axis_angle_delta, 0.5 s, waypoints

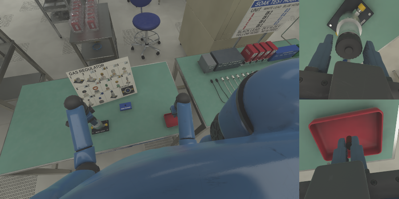R 342 -329 71, 0 0 -100, -17 -99 0, 11. L 488 194 156, 0 0 -100, -93 -36 0, 55. Base. Camera 91 -25 916, 45 -19 -87, -39 -92 0

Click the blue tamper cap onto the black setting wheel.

right position: 0.0 0.0 0.0; rotation: 0.50 -0.85 0.19 0.1; gripper: 0.0
left position: -0.7 1.4 3.1; rotation: 0.00 -0.01 1.00 11.0; gripper: 3.4
base: 0.0 0.0 0.0
